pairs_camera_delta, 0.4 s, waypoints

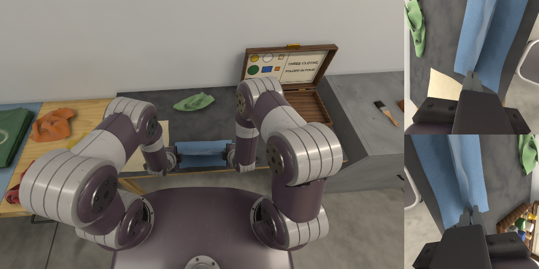R 114 78 868, -12 -7 99, -2 -100 -7, 10. L -110 90 859, 15 -6 99, 10 99 5, 2. Base. Head 0 60. Camera 828, 0 -50 -87

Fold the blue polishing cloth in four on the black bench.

R: position x=+0 y=+13 z=+5 rotation rx=+0.1 ry=-0.1 rz=+0.1 grip=-3 | L: position x=+0 y=+14 z=+5 rotation rx=+0.2 ry=+0.0 rz=+0.0 grip=-2 | base forward=+0 left=+0 turn_left=+0.0
